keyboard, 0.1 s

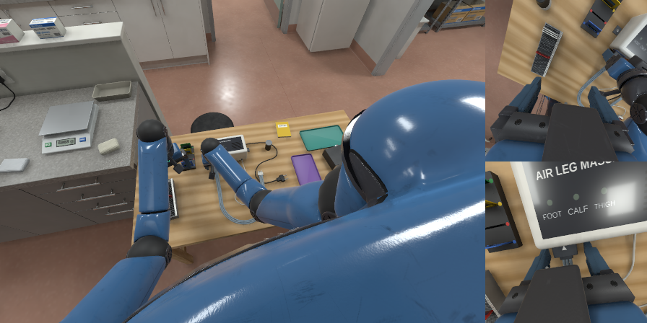R -131 856 499, -4 98 21, 98 0 20, 66. L -251 670 366, 0 100 0, 84 0 54, 94. Camera 891, 0 85 52, 100 0 0

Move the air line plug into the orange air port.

R> x40
